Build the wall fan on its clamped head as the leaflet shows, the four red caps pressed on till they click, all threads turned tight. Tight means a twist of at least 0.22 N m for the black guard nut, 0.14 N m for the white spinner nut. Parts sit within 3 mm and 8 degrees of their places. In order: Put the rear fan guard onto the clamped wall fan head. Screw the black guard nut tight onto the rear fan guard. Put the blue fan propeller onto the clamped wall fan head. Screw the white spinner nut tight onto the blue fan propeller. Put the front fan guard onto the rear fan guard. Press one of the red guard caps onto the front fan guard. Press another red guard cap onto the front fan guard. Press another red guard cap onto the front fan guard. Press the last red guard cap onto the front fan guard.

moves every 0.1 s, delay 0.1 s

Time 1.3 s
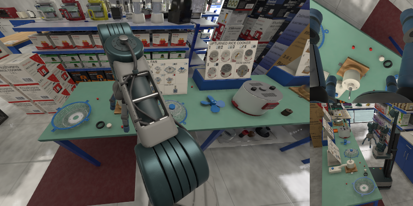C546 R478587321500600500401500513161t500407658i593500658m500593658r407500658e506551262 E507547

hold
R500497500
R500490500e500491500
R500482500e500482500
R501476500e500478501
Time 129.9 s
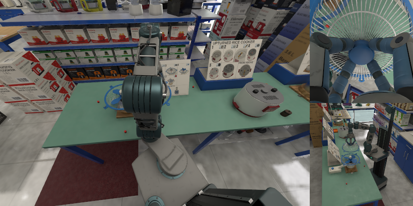C551 R491601368500600500600500500042t500469657i531500657m500529657r471500657e493550298 E472551

R438489507500496501500i470498486m502472486r530498485
R438493507500496500500i470498486m502472486r530498485
R439499507500497501500i470498486m502472486r530498485
R444506506500497501500i470498486m502472486r530498485
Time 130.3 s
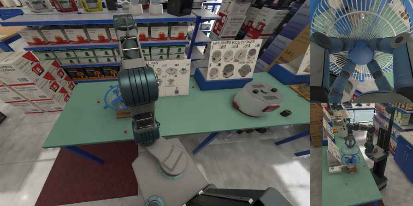C551 R468597371500600500600500504042t500469657i531500657m500529657r471500657e489550304 E472551

R453515505i470498486m502472486r530498485
R466521504501498501500i470498485m502472485r530498485
R479523503i470498485m502472485r530498485e480504500
R489521502i470498486m502472486r530498485e470508494
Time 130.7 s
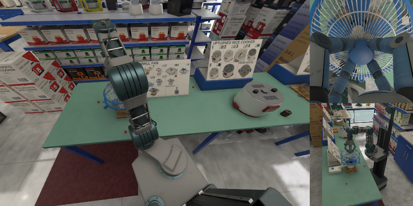C551 R447604373500600499600500508042t500469657i531500657m500529657r471500657e478551310 E472551

R496515500i470498486m502472486r530498485e472510493
R501512499i470498486m502472486r530498485e483508494
R503507500i470498486m502472486r530498485
Ri470498486m503472486r530498485
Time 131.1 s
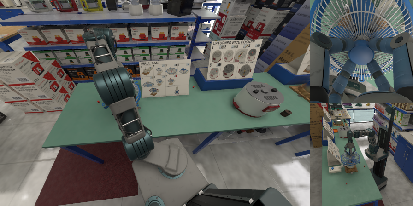C551 R445609373499600500600501508042t500469657i531500657m500529657r471500657e470555308 E472551

Ri470498486m503472486r530498485
Ri470497485m503472486r530498485
Ri470497485m503473486r530497485
R501500500i470497485m503473486r530497485
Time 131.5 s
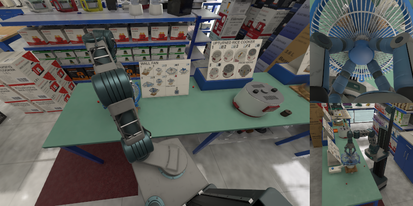C551 R445610373499600500600501508042t500469657i531500657m500529657r471500657e470555308 E472551

Ri470497485m503473486r530497485
R501501500499500500500i470497485m503473486r530497485
R500503501i470497485m503473486r529497485
R500505501i470497485m503473486r529497485
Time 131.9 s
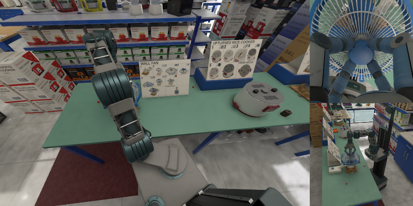C551 R446610373499600499600501508042t500469657i531500657m500529657r471500657e469555309 E472551

R500507499i470497485m503473486r529497485
R500510499i470497485m503473486r529497485
R500510500i470497485m503473486r529497485
R500508500i470497485m503473486r529497485
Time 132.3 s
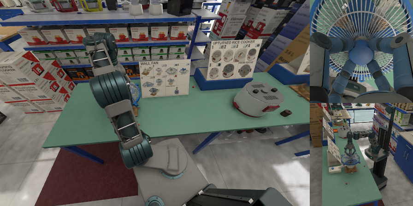C551 R446613373499600499600501508042t500469657i531500657m500529657r471500657e467558308 E472551

Ri470497485m503473486r529497485
Ri470497485m503473486r529497485
Ri470497485m503473486r529497485
Ri469497485m503473486r529497485
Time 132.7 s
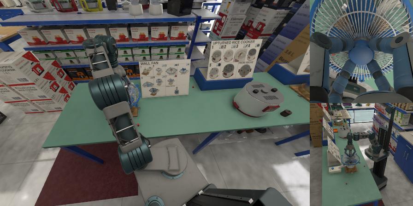C551 R445615373499600499600501508042t500469657i531500657m500529657r471500657e465560308 E472551

R501501500t500517493i474497488m503477489r525497488
Rt500507497i489499496m501490496r511499496
Rt500499500i501500500m500501500r499500500
Rt500497500i503500500m500503500r497500500
Rt500496500i504500500m500504500r496500500
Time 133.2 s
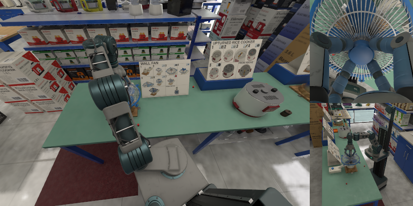C551 R446615373499600499600501508044t500467657i532500657m500530657r470500657e465560308 E472551

Rt500497500i503500500m500504500r496500500
Rm500504500r496500500
Ri502500500m500504500r496500500
Rt500499500
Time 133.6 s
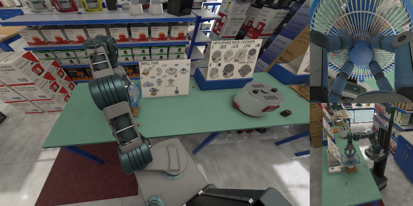C551 R446615373499600499600501508053t500464657i536500657m500535657r465500657e465560308 E472551

hold
hold
hold
R499494500i498500499m500498499r502500499
R499488500t500506499i489500497m500489497r511500497
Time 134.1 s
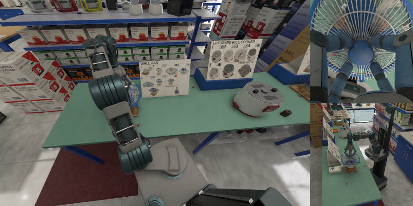C551 R446615373500600499600501508056t500463657i537500657m500537657r463500657e465560308 E472551

R500478501t500502500i496500499m500496499r505500499
R500470501500500501500t500499501i502500501m500502501r499500501
R502460501t500499501i504500502m500504502
R502447500
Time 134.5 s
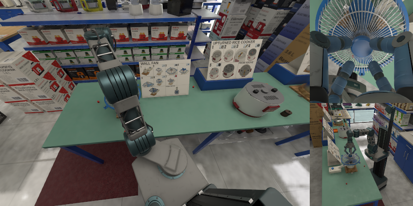C551 R445606373499600500600501508051t500464657i534500657m500534657r467500657e474553309 E472551

R501445500
R499453501
R500465501
R500476500e503502520
